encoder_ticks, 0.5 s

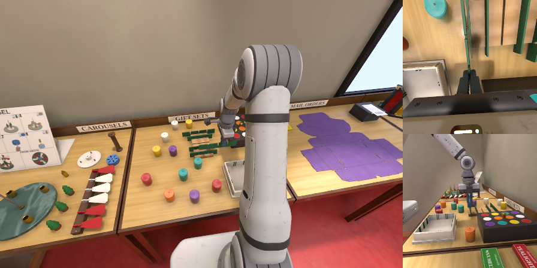R joints 6 30 109 2 41 -100, 557 -48 89, -1 3 -100, 100 4 -1, 3. Torso joints 489. Base. Camera 5 139 705, 71 -10 -69, -14 -99 0
2118,2387,3293,2073,2519,912,3,489,0,0,2048

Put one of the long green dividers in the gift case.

2292,2291,3462,2099,2459,719,0,489,0,0,2048
